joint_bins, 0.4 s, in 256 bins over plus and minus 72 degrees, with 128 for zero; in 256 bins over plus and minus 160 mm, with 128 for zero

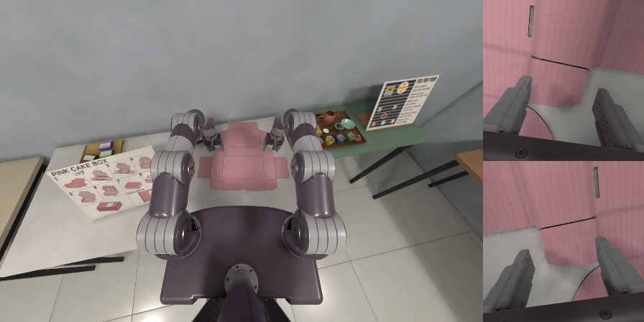R joints 1 72 12 58 7 39 -6, 568 -178 46, 0 8 -100, 0 100 8, 70. L joints -2 72 12 58 7 38 -4, 569 155 42, 0 -8 -100, 0 100 -8, 70. Torso joints 785. Base. Head 0 60. Camera 11 0 864, 50 0 -87, 0 -100 0

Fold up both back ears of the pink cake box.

128 137 128 122 128 126 127 190 128 136 128 122 128 126 128 190 128 128 128 128 128 128
